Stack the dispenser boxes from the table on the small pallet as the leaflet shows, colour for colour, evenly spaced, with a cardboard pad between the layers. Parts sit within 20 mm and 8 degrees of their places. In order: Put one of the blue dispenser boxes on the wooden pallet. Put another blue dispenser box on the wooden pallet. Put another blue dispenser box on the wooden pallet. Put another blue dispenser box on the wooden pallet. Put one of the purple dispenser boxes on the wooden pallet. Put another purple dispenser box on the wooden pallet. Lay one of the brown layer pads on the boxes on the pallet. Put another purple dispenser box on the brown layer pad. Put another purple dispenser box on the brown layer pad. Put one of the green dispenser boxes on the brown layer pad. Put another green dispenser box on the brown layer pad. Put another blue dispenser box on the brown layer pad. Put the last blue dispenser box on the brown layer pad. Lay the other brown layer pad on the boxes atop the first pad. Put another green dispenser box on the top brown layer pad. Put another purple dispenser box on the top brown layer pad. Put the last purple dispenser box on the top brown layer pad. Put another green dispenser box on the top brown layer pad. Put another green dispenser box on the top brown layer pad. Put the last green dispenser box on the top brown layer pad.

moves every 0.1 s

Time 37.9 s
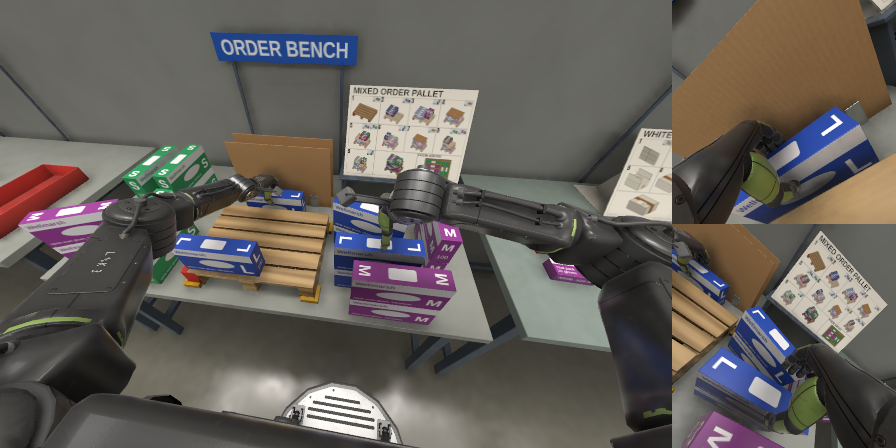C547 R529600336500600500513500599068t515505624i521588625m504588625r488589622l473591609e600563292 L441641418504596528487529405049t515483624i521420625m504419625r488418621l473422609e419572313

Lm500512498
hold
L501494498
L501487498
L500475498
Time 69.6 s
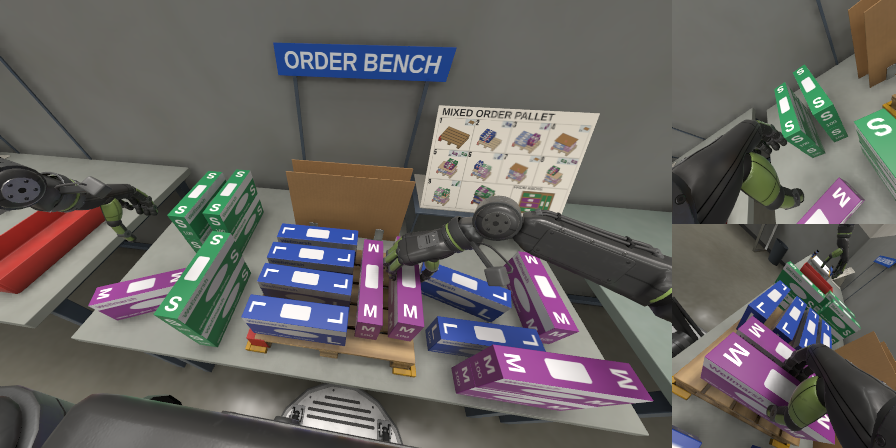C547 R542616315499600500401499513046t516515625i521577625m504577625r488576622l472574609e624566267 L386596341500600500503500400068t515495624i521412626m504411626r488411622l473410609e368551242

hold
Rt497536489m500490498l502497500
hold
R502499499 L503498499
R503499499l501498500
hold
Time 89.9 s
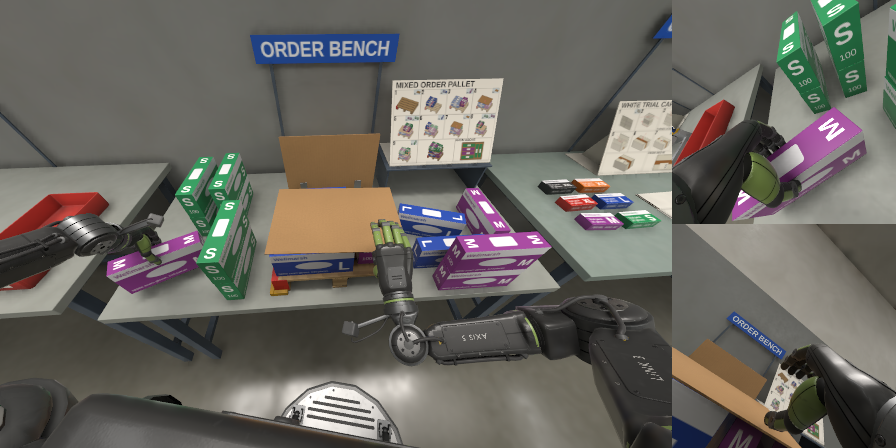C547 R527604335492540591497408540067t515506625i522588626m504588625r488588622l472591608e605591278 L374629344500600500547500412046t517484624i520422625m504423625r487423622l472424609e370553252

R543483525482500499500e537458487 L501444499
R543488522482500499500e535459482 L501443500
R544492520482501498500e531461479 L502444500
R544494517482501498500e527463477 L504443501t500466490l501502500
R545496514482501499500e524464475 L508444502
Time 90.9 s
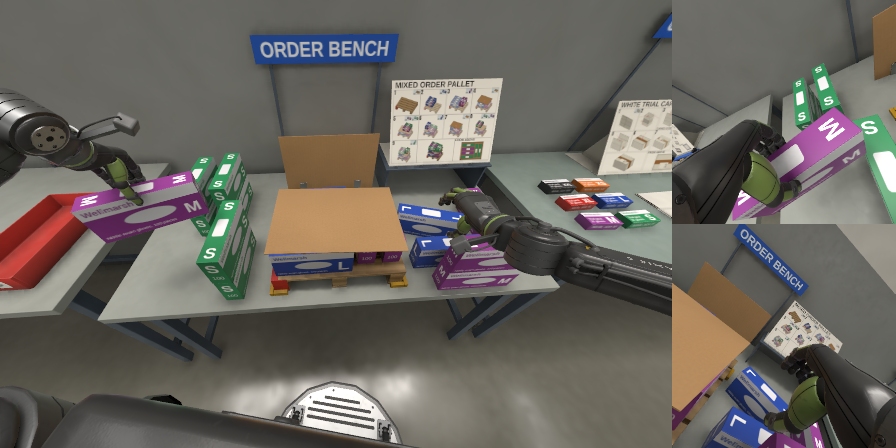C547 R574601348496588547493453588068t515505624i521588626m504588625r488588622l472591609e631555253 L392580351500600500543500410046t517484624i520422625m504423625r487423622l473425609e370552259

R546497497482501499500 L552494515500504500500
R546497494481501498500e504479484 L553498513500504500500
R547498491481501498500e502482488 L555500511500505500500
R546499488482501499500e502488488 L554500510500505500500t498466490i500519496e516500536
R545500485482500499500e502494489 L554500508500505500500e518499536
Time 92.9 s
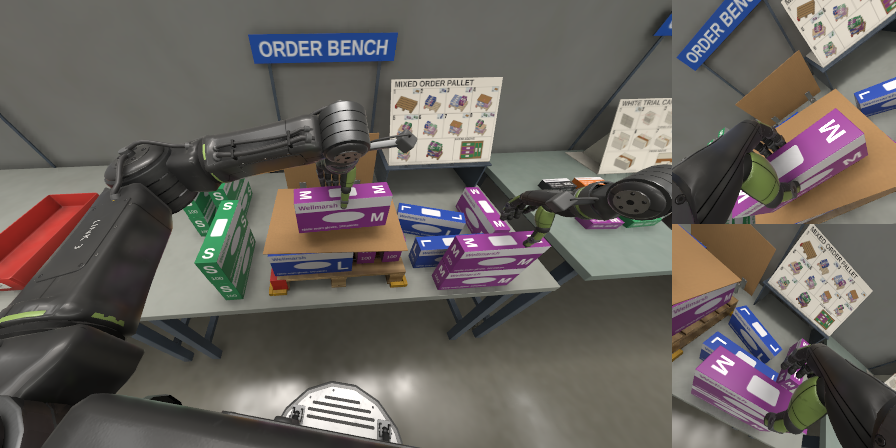C547 R608600339500600501493499600068t515505624i521588626m504588625r488588622l472591609e633544242 L508585351500600500511500401046t514484624i521423625m504423625r488423622l472424609e432552320

L543510484500503500500
L533511487500503500500
L520512491e518501501
L509509495500501499500e508497501
Le502497500
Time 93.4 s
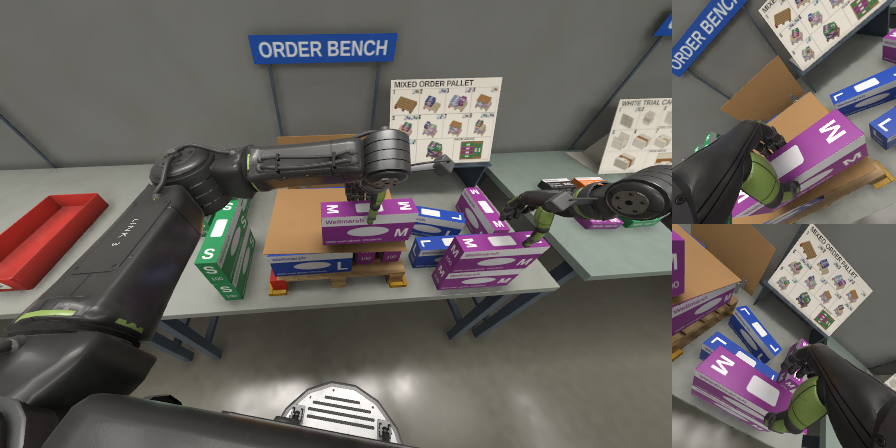C547 R608601339500600501493499600068t515505624i521588626m504588625r488588622l472591609e633544242 L521591346500600500507500400046t514484624i521423625m504423625r488423622l472424609e445553321

hold
hold
Lt500466490m500511497r501504499
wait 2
L497498499
hold
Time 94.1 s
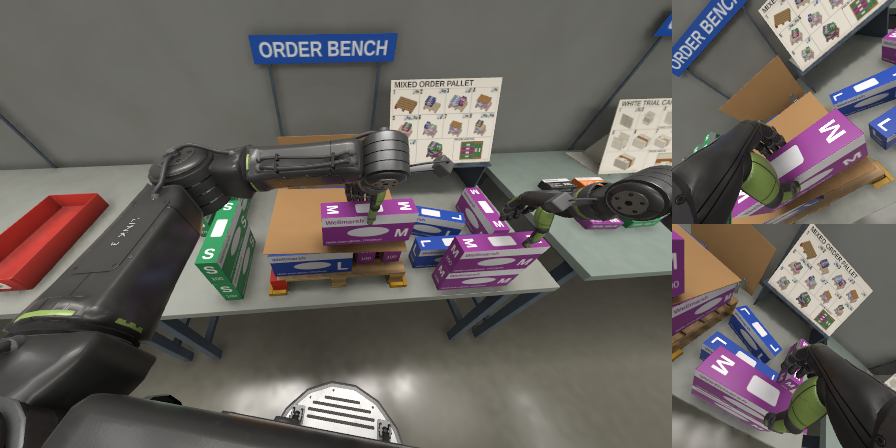C547 R608601339500600501493499600068t515505624i521588626m504588625r488588622l472591609e633544242 L520591346500600500507500400046t515484624i521423625m504423625r488423621l472424609e445553321

hold
hold
R496505500 L498503498
R493514500499500500500 L497508497500501500500
R493523500 L497510498
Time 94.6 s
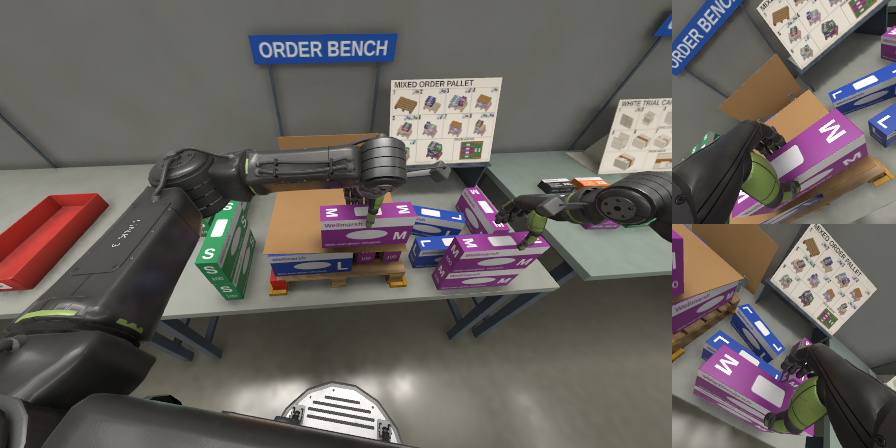C547 R606605339500600500493500600068t515505624i521588626m504588625r488588622l472591609e632544243 L520594346500600500506500400046t515484624i521423625m504423625r488423621l472424609e444555321

R495527500t500505500i500496500m500495500r500496500l500495500 L498510499t500474494i500514498m500509498r500503500l500502500
R498523499 Lt500491499i500505500m500503500r500501500l500501500
R499515498t500505500m500495500r500496500l500495500 L499499498t500501500i500499500m500499500r500499500l500499500
R499507498t500504500i500496500m500495500r500495500l500495500 Lt500503500i500497500m500497500r500497500l500497500
Rt500504500i500496500m500495500r500495500l500494500 Lt500504500i500495500m500495500r500495500l500494500
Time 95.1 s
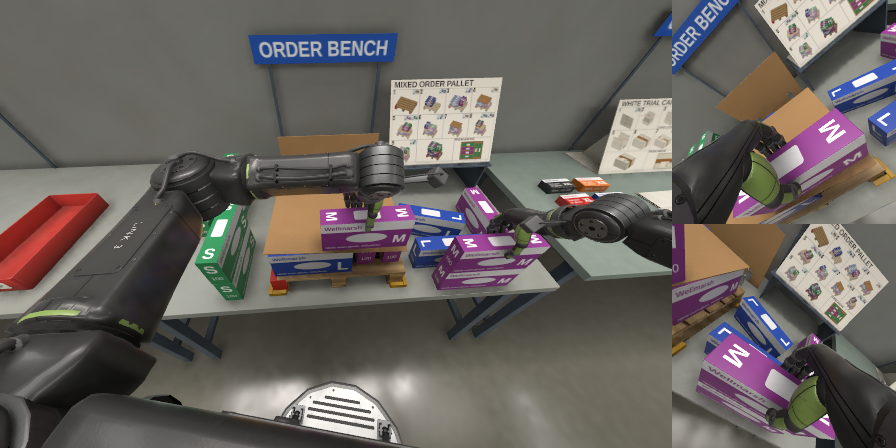C547 R606615339500600500493500600056t515511624i521583626m504581625r488582622l473583609e632547245 L520596346500600500506500400052t515487624i521420625m503420625r488420622l472422609e444556321

Rt500504500i500496500m500495500r500495500l500495500 Lt500508500i500492500m500492500r500492500l501493500
Rt500504500i500495500m500498500r500495500l500495500 L499499499t500505500i500493500r500494500
Rt500504500i500495500m499500500r500495500l500494500 Lt500502500i500498500m501498500r500498500l500497500
Rt500499500i500495500m500501500r500500499 Lt500499500i500502500l499497500
Rt500507499i499497499m500498499r500499499l500499500 L499494499m500502500
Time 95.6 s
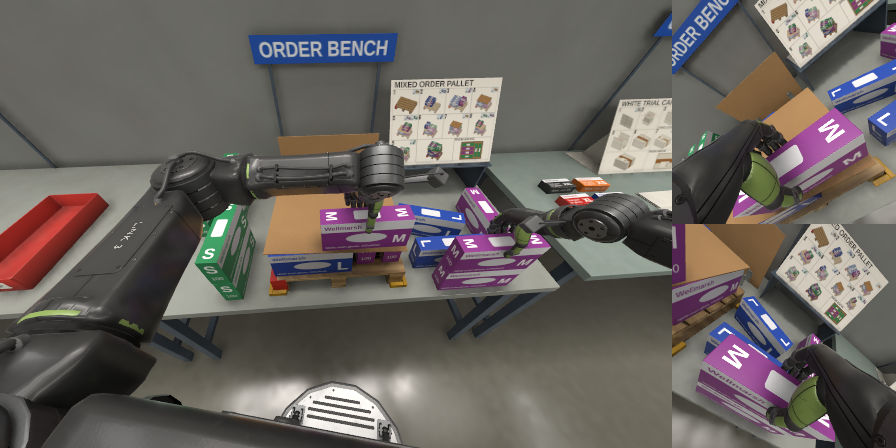C547 R606615339500600500493500600051t515513625i521578626m504580625r488578622l473576609e632547245 L520596346500600500506500400063t515492624i521414625m504414626r488415622l473415609e444556321

Rt501521497i499491499m500494499r500497499 L499486499t500499500
R499495499t502534492i499485497m500491498 L495475499500502500500t500503500i500496500m500497500r500496500l500496500
R499487499t503535491i500483497m500491498r500496500l500498500 L488467499500505500500
R497476505t502535490i500480496m500488498r500495500 L478469500500509500500e476485498
R493467513l500497500 L469478500500514499500e461490494
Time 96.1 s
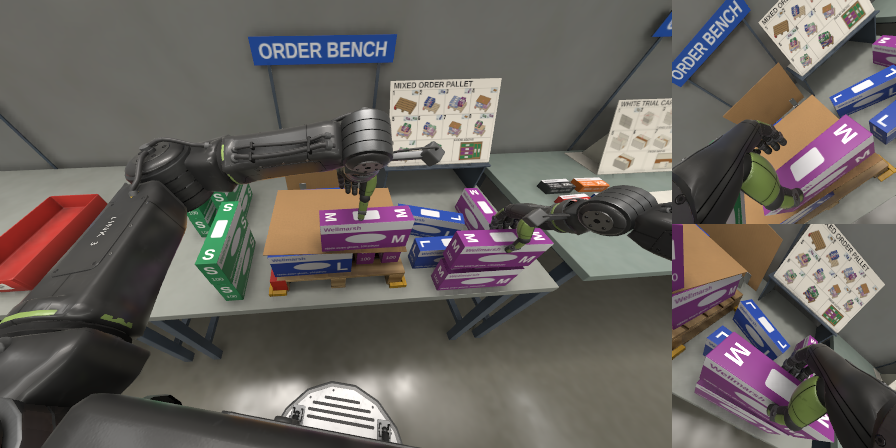C547 R605610341500600500493500600047t516516624i521578626m504578625r487578622l472575609e632547246 L514584346500600500496500400067t515494624i521412626m504412626r488411622l472410609e438552321

R488464525r500495499e492488522 L462489501500517499500
R483469534r501494499e486486535 L458498501500517500500
R479470543e481482542 L460499502500518500500
R476480543e477487544 L461505501500518500500
R473481543501500500500e474489543 L461506501500518500500
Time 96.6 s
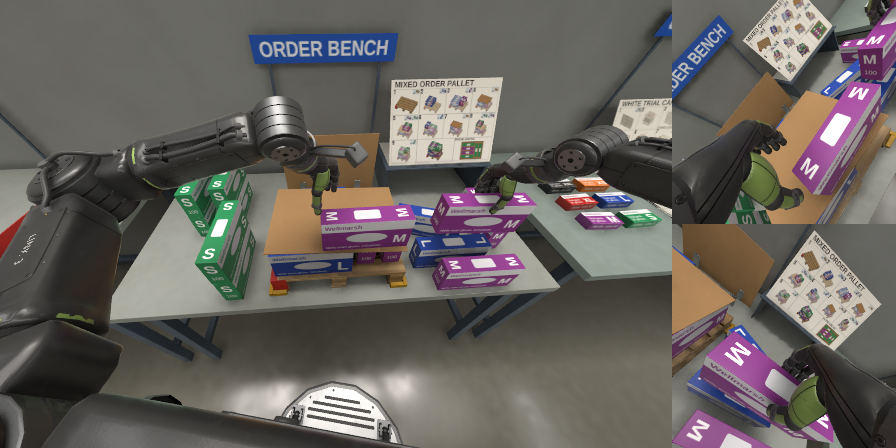C547 R596595361500600499493501600046t516516624i521578626m504578626r488577622l472574609e624538263 L494583347500600500464500407067t515494624i521412626m504412626r488411622l472410609e412552312

R470482541e471492542 L461507500500518500500
R466484539e468494541 L460508500500518500500
R462486535e466495538 L460509500500518499500
R457486530e465494534 L460509501500518499500
R454486523t500534490m501489497r500495499l501498500e465493529 L460509501500517500500
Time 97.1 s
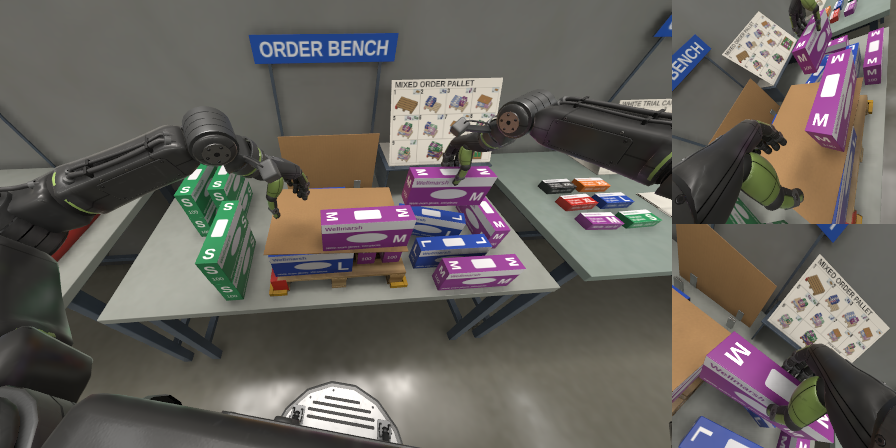C547 R576589380500600499492501600046t516516624i521578626m504578626r488577622l472574609e608534283 L473588348500600500435500424067t515494624i521412626m504412626r488411622l472410609e391557297

R450486516 L460508501500518500500
R449487507 L461509501500518500500
R448487499 L461509501500518500500
R448488491501500500500e477486509 L461509501500518500500
R449490485e480485506 L462508501500518500500
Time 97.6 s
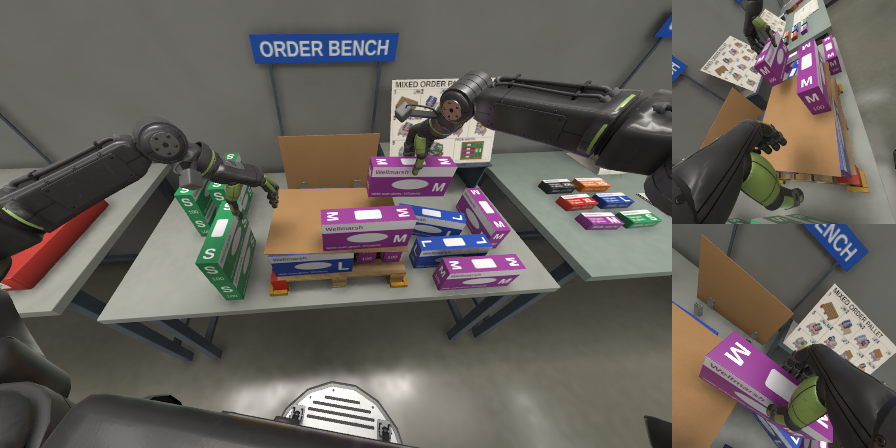C547 R552584382500600499493501600046t516516624i521578626m504578626r487577622l473573609e594529292 L454593349501600500416501446067t515494624i521412626m504412626r488411622l472410609e381558284

R451493480t499534490l500499500e482486504 L462508501501518501500
R453496476e483487503 L462508501501518501500
R455500472500500501500e484488502 L462509501500519500500
R459504472e484491503 L463508501500518500500
R464510473e484494504 L464509500500517501500
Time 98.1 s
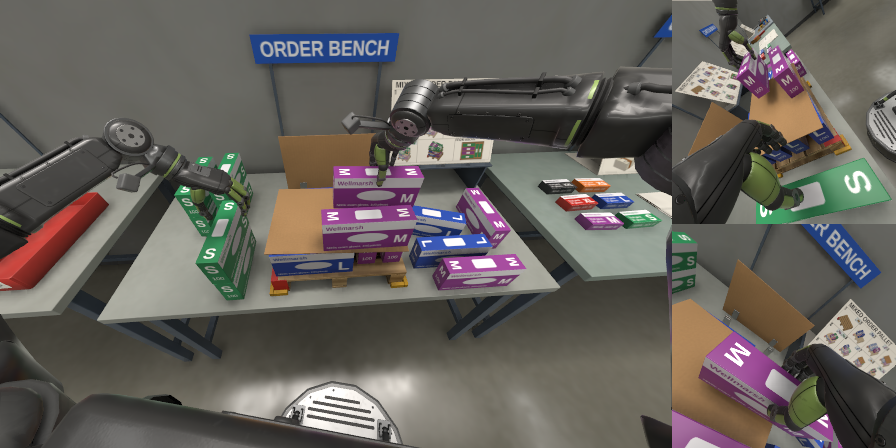C547 R525584368500600500493500600046t516516624i521578626m504578626r487578622l473573609e585522293 L431598350501600500402501480067t515494624i521412626m504412626r488411622l472410609e379559280

R474513478 L470507500500515501500
R486514487 L478505500500512501500
R496511494 L487502500500507501500
R500505497
hold
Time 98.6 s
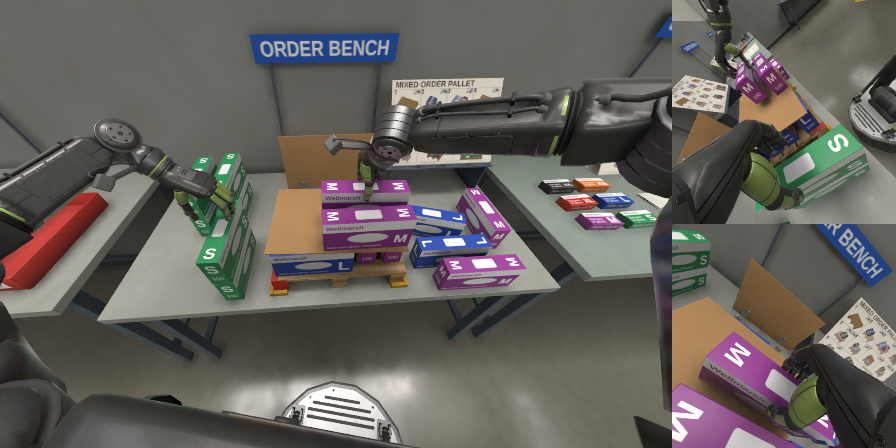C547 R519591363500600500493500600046t516516624i521577626m504578626r487578622l473573609e582522295 L422601351500600500400500495067t515494624i521412626m504412626r488411622l472410609e380560281

hold
hold
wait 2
R502498499 L502499499
L503499499
hold
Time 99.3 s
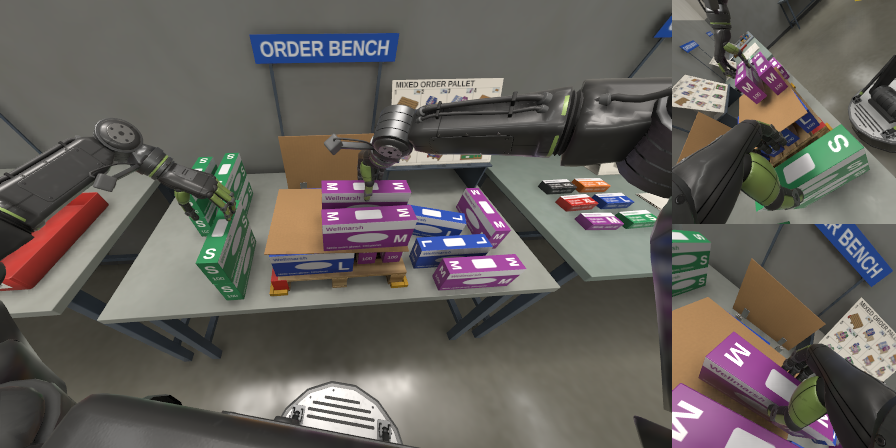C547 R519590363500600500493500600046t516516624i521577626m504578626r487578622l473573609e582522295 L423601351500600500400500495067t515494624i521412626m504412626r488411622l472410609e380560281

hold
Rt499534490m500488497l499499500
R501498498
R500503495500499498500 L502505500
R500509493500498497500 L503514501501501500500
R500512494 L503523501
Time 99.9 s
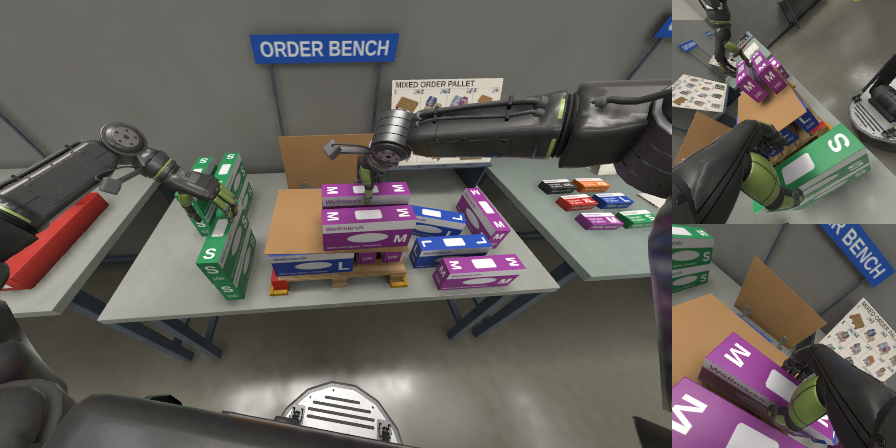C547 R519593362502600500491501600046t515516624i521577626m504578626r487578622l472573609e582523295 L423604351500600500400500495067t515494624i521412626m504412626r488411622l472410609e380561282

R500511497501499499500t499527494i500485498m501491498r501496499l500501500 L502526500t500494500i500504500m500505500r500505500l500504500
R500506499t499509499i500495500m500497500r500499500l500501500 L501522499500500500500l500504500
R501500500t500499500i500501500m500501500r500501500 L500515498i500504500m500505500r500505500l500503500
Rt500497500i500503500m500503500r500503500l500503500 L500506498t500495500i500505500m500505500r500505500l499499499
R501497499t500496500i500505500m500505500r500505500l500505500 L501501498m500505500r500505500l499497498
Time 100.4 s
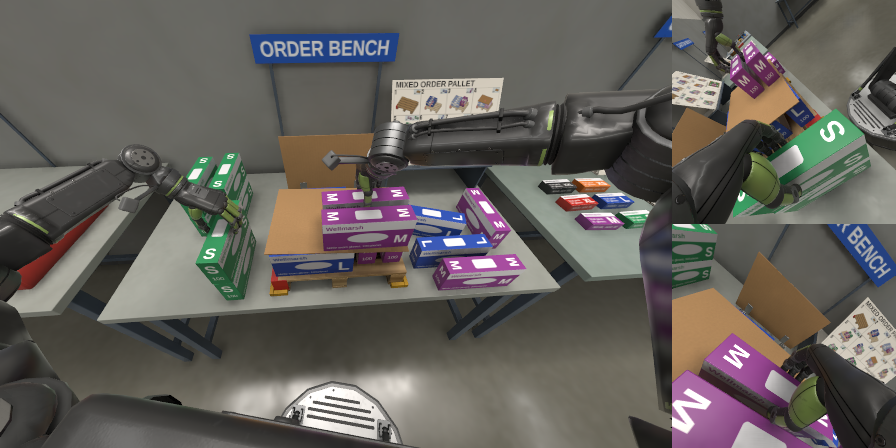C547 R519596362503600500491500600051t515513625i521579626m504579626r487579622l472574609e582524296 L424615351500600500400500496056t515488624i521416626m504418626r488417622l473417611e380564281

Rt500495499i500506499m500506499r500506500l500510500 Lt500496500i500505500m500505500r500505500l499497498
Ri500503499m500502499r500502500 Lt500496500i500505500m500505500r500505500l499492498
Rt501497500i500500499l500506500 Lt500501500i500505500m500501500r500505500
Lt501500500i500501500r499500500
R501500498t501499500 Lt501487498i500505499m500504499r500501500l500498499
